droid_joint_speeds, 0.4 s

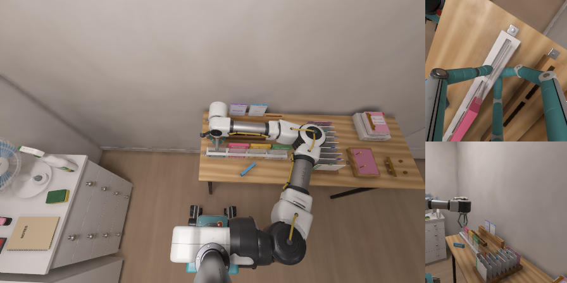R joints 88 29 -90 115 90 -90 87, 486 -15 121, -7 -1 -100, 100 -2 -7, 6, tips 0 -12 199, 6 6 197, -5 6 198. Torso joints 360. Base. Camera 67 -4 1064, 42 1 -91, 3 -100 0

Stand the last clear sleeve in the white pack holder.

[-0.03, 0.00, -0.02, 0.00, -0.04, 0.02, 0.00, 1.00, 0.000, 0.000, 0.000, 0.000, 0.000, 0.000, 0.000, 0.000, 0.000, 0.000, 0.000, 0.000, 0.000]
